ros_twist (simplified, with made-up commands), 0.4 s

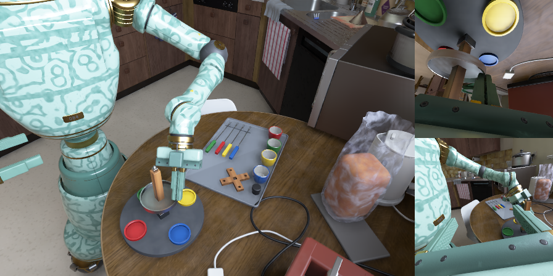R 376 -107 262, -22 97 -7, 97 22 11, 110. L 545 163 111, 51 -38 -77, 64 76 4, 2. Base. Camera 938 8 648, -65 41 -64, 52 85 1

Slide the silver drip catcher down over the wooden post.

right_twist: {linear: {x: 0.000, y: 0.000, z: 0.000}, angular: {x: 0.00, y: 0.00, z: 0.00}}
right_gripper: {position: 0.110}
left_twist: {linear: {x: 0.000, y: -0.001, z: -0.104}, angular: {x: 0.00, y: 0.00, z: 0.00}}
left_gripper: {position: 0.000}
cmd_vel: {linear: {x: 0.000, y: 0.000}, angular: {z: 0.000}}
